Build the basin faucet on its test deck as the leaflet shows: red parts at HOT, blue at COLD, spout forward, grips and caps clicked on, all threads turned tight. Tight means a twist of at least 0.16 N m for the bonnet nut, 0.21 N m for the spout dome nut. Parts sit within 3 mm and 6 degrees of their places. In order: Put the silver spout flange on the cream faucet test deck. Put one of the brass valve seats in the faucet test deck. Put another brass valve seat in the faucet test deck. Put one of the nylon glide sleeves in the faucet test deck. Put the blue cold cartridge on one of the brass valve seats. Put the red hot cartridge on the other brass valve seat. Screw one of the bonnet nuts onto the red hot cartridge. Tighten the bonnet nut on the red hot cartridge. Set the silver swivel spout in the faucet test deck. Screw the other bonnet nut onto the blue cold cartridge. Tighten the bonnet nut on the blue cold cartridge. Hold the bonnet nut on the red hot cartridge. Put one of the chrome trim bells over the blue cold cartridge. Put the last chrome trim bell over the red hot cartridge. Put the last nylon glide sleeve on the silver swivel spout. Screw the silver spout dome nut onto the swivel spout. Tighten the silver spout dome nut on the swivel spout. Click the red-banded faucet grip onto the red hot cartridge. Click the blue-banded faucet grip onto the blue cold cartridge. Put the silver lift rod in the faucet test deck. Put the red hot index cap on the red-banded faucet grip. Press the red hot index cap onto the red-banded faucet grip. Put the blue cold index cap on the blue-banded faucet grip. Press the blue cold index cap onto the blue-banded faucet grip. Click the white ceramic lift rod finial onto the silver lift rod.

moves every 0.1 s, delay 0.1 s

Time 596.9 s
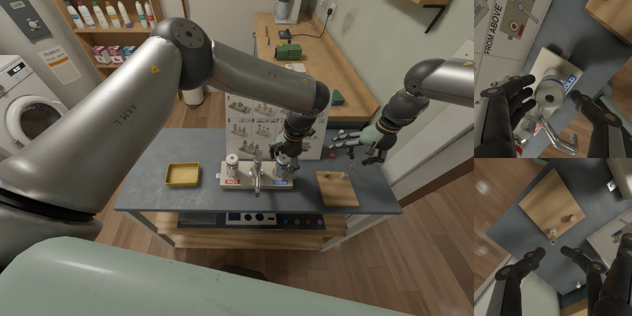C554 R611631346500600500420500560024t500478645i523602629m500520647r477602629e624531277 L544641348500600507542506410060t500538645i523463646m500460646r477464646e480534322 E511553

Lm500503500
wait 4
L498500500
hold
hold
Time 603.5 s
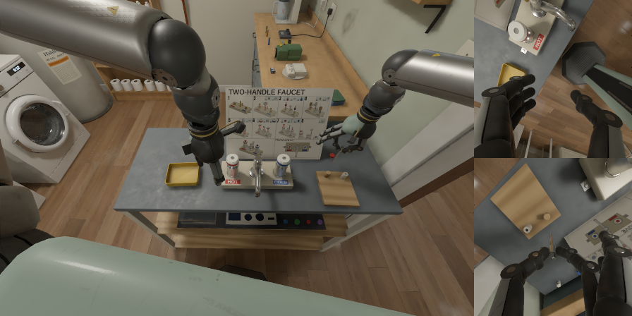C554 R597631358496600503417495556008t500486645i523579645m500511647r477582644e617535286 L485605315500600500542500409057t500538645i523463647m500463647r477464646e415509314 E511553

R450497506500496500500r500499500
R449498503500496500500i500499500r500498501
R448500502500496500500
R449499502501496501500r500497501
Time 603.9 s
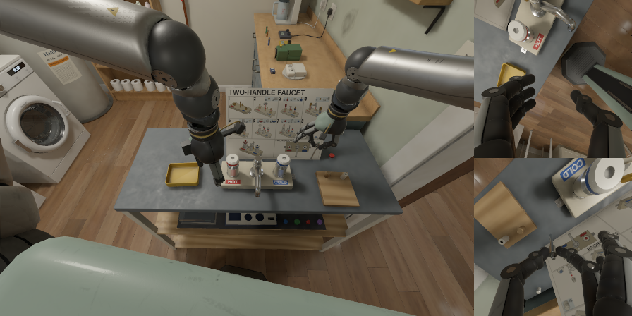C554 R575630362496600502414496552008t500486645i523578645m500511647r477580644e607535294 L485605315500600500542500409057t500538645i523463647m500463647r477464646e415509314 E511553

R449499500500496501500
R449499499500496500500e468500515
R449498500500496500500e466499514
R448498500500496501500e463501514
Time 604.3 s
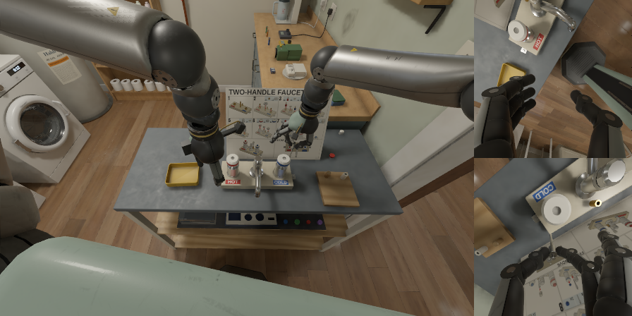C554 R553630362496600502411495546008t500486645i523578645m500511647r477577645e595536300 L485605315500600500542500409057t500538645i523463647m500463647r477464646e415509314 E511553

R450499500500497501500
R456500500501497500500
R461499499501496500500
R468499499500496500500
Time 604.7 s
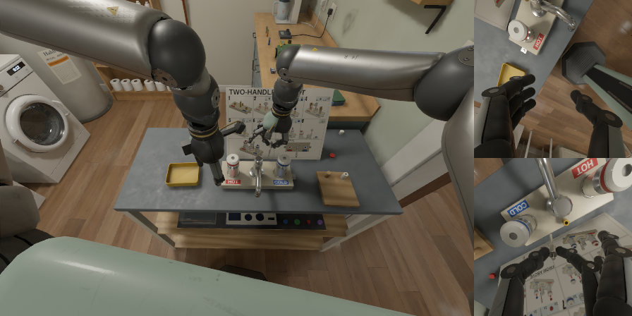C554 R533630363495600502409495542008t500486645i523578645m500511647r477578645e581536305 L486605315500600500542500409057t500538645i523463647m500463647r477464646e416509314 E511553

R475499499500497501500
R483499499500497501500
R490499499500497500500
R496499499
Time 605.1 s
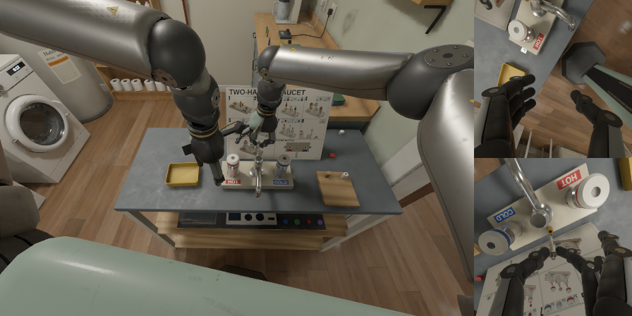C554 R523630363495600501407495537008t500486645i523578645m500511647r477578645e572537307 L486605315500600500542500409057t500538645i523463647m500463647r477464646e416509314 E511553

hold
R501499498
hold
hold
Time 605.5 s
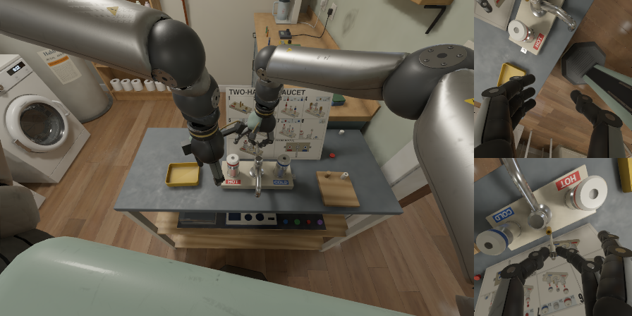C554 R522630363495600501407495536008t500486645i523578645m500511647r477578645e571537307 L486605315501600500542500409057t500538645i523463647m500463647r477464646e416509314 E511553

hold
hold
R502499498
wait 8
R501499497
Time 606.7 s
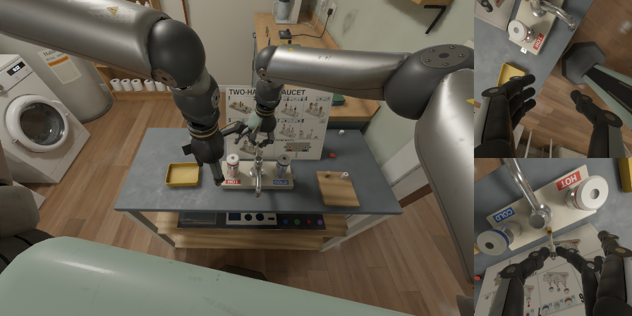C554 R522630363495600501407495536008t500486645i523578645m500511647r477578645e571537307 L486605315501600500542500409057t500538645i523463647m500463647r477464646e416509314 E511553

R502499495501500501500
R502500494
R502500495501500502500
R501499496
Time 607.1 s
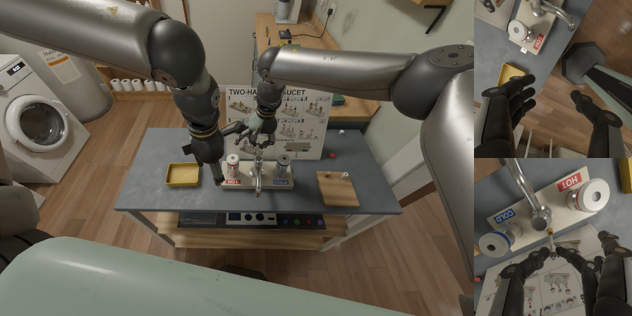C554 R523630361494600502407494536008t500486645i523578645m500511647r477578645e573537307 L486605315501600500542500409057t500538645i523463647m500463647r477464646e416509314 E511553

hold
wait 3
R501499499
hold
hold
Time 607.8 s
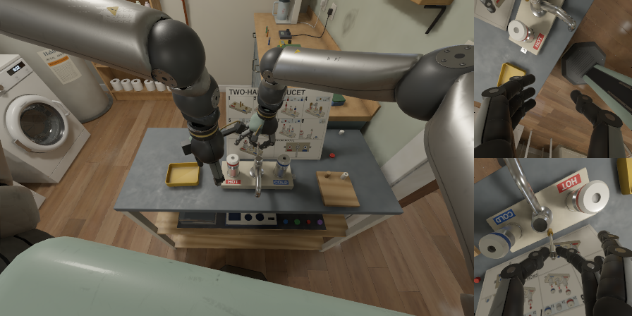C554 R523630361493600502407493536008t500486645i523578645m500511647r477578645e575537306 L486605315501600500542500409057t500538645i523463647m500463647r477464646e416509314 E511553

hold
R501500498
R501503499
R501504499
R501504499
R501504499501499499500
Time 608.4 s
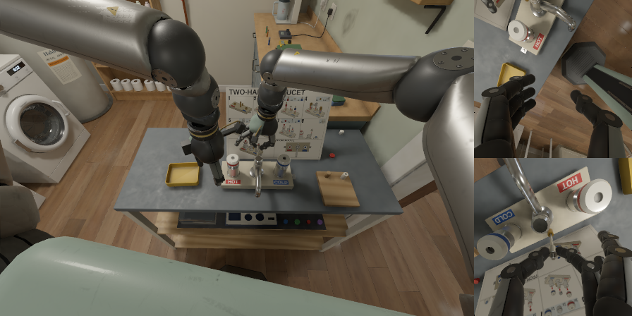C554 R523632361493600502407493536008t500486645i523578645m500511647r477578645e575538306 L486605315500600500542500409057t500538645i523463647m500463647r477464646e416509314 E511553

R501505498
R500505498
R501505499
R501504499
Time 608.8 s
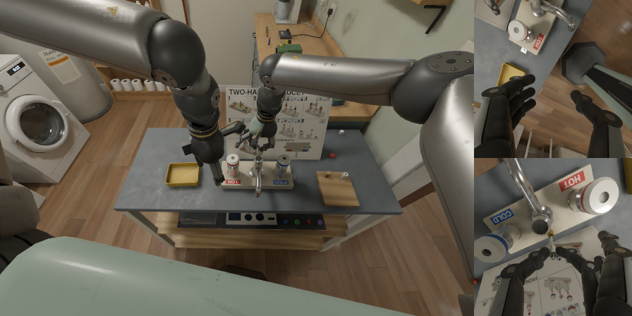C554 R523634361494600503407493535008t500486645i523578645m500511647r477578645e575539307 L486605315501600500542500409057t500538645i523463647m500463647r477464646e416509314 E511553

R501504498
R500505498
R500505499
R501504499
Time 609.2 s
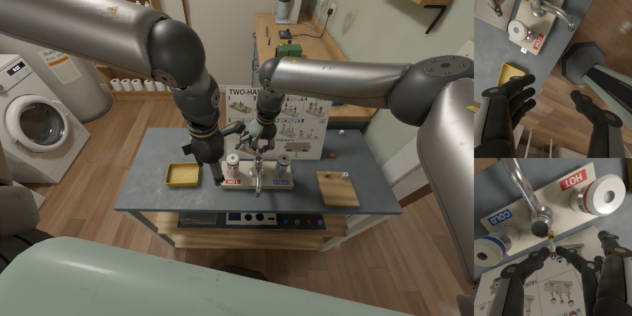C554 R523636361494600503407493535008t500486645i523578645m500511647r477578645e575541307 L486605315500600500542500409057t500538645i523463647m500463647r477464646e416509314 E511553

R501504499
R501504498
R500505498
R501505498
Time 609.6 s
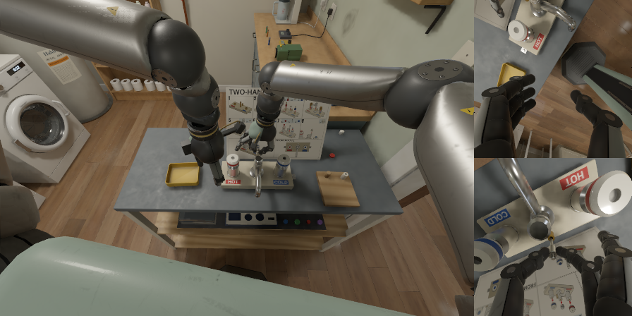C554 R523639361494600503407493535008t500486645i523578645m500511647r477578645e574542307 L486605315501600500542500409057t500538645i523463647m500463647r477464646e416509314 E511553

R501504499
R500499498
R500498498
hold
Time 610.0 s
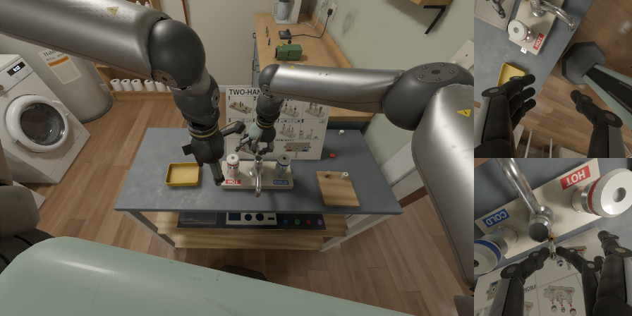C554 R523640361494600503407493535007t500486645i523578645m500511647r477578645e574543307 L486605315501600500542500409057t500538645i523463647m500463647r477464646e416509314 E511553

hold
hold
hold
Rt500506498m500491497
R501500499t500501499m500498499
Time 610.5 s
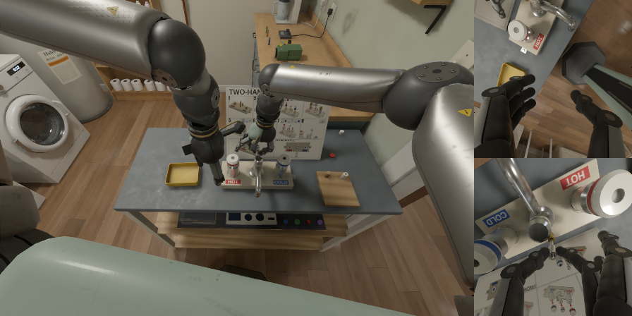C554 R523640361494600503407493535008t500486645i523578645m500511647r477578645e574543307 L486605315500600500542500409057t500538645i523463647m500463647r477464646e416509314 E511553

Rt500499500m500501500
hold
Rt500499500
Rt500499500m500501500
Rt500496500m500503500
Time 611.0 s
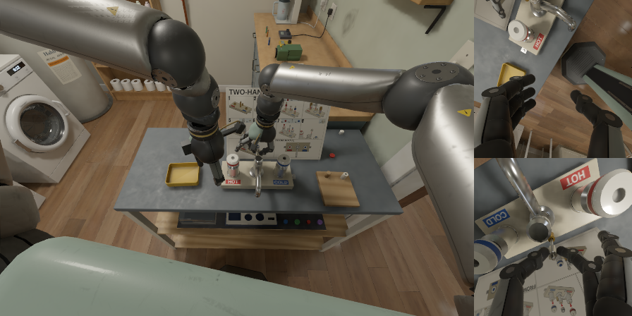C554 R523640361494600503407493535011t500485645i523578645m500513647r477578645e574543307 L486605315501600500542500409057t500538645i523463647m500463647r477464646e416509314 E511553

Rt500493500i500510495m500507500r500510495
Rt500495500i500516491m500505500r500514492
Rt500497500i500517490r500514492
Ri500515490r500513491
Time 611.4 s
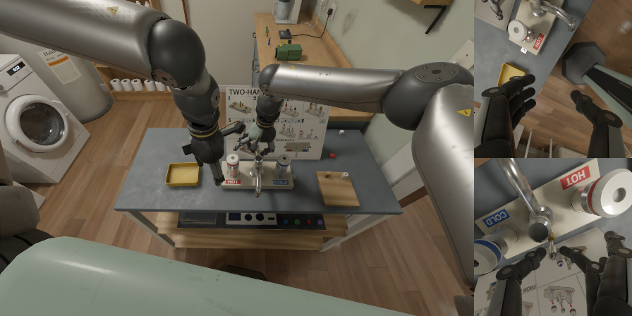C554 R523640361494600503407493535022t500479645i523588640m500519647r477587640e574543307 L486605315501600500542500409057t500538645i523463647m500463647r477464646e416509314 E511553

Ri500511492r500510493
Rr500508494
Ri500503497r500505496
Rr500505497
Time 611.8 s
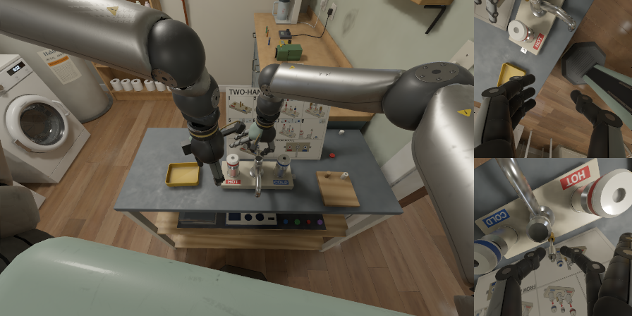C554 R523640361494600503407493535022t500479645i523601631m500519647r477599632e574543307 L486605315501600500542500409057t500538645i523463647m500463647r477464646e416509314 E511553

Ri500501499
Ri500504497
R501496498
R501489498i500502498
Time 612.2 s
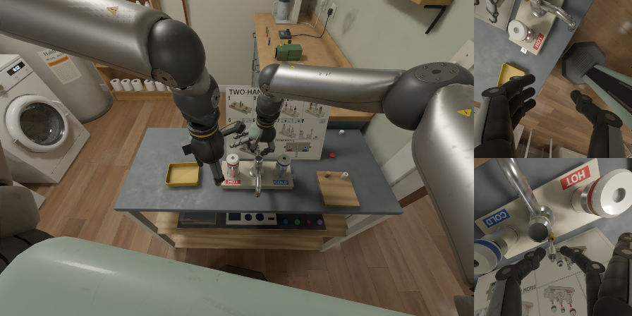C554 R523640361494600503407493535022t500479645i523601630m500519647r477602629e574543307 L486605315501600500542500409057t500538645i523463647m500463647r477464646e416509314 E511553

R503482498
R511477495
R522476491t500498500m500502500
R536483485500500499500t500495500m500505500
